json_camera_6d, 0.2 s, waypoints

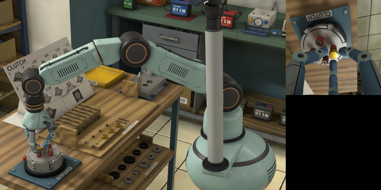R -367 179 1670, -3 89 46, -93 14 -33, 26, tips 0 -21 146, 18 11 147, -18 10 146. Base. Camera 1049, 3 -89 -46
{"arm": {"position": [-0.367, 0.179, 1.670], "rotation": [0.363, 0.438, -0.822, -0.931, 0.143, -0.335], "gripper": 0.026, "thumb": [0.000, -0.021, 0.146], "index": [0.018, 0.011, 0.147], "middle": [-0.018, 0.010, 0.146]}, "base": [0.000, 0.000, 0.000]}

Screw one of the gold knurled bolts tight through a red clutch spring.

{"arm": {"position": [-0.367, 0.180, 1.670], "rotation": [0.971, 0.136, -0.197, -0.238, 0.438, -0.867], "gripper": 0.026, "thumb": [0.000, -0.021, 0.146], "index": [0.018, 0.011, 0.147], "middle": [-0.018, 0.010, 0.146]}, "base": [0.000, 0.000, -0.001]}
